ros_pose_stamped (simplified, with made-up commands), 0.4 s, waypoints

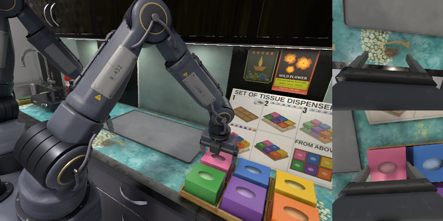R 496 -426 62, 31 0 -95, 1 -100 0, 100. L 384 83 89, 28 1 -96, 2 -100 0, 110. Base. Camera -81 -565 462, 78 51 -36, 55 -83 3
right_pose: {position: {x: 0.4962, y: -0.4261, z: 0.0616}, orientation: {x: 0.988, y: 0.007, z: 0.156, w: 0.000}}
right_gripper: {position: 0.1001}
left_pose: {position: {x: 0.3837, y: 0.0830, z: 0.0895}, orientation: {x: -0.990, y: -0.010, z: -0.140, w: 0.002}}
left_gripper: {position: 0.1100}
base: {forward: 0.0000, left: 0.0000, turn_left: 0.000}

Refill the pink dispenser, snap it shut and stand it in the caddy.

right_pose: {position: {x: 0.4962, y: -0.4261, z: 0.0616}, orientation: {x: 0.989, y: 0.011, z: 0.149, w: 0.003}}
right_gripper: {position: 0.1100}
left_pose: {position: {x: 0.3838, y: 0.0835, z: 0.0894}, orientation: {x: -0.990, y: -0.008, z: -0.143, w: 0.000}}
base: {forward: 0.0002, left: 0.0000, turn_left: -0.001}
